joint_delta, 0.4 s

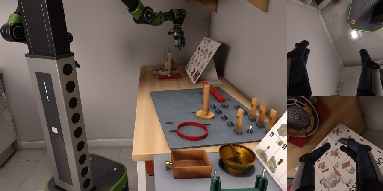R joints 17 44 51 -4 -110 -11, 720 -414 1090, 42 -7 -90, 90 -9 43, 22, tips 0 -20 146, 12 19 147, -12 19 146. L joints 0 -43 129 0 -108 0, 191 220 970, 30 0 -95, -95 0 -30, 126, tips 0 75 145, 12 -74 147, -12 -74 147. Torso joints 825. Base. Camera -847 -1007 1339, 80 48 -36, 50 -86 -4

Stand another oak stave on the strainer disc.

R593472569540499660499t500501500i500500500m500501500 L501500500500500499500i500500500m500500500 B500500500
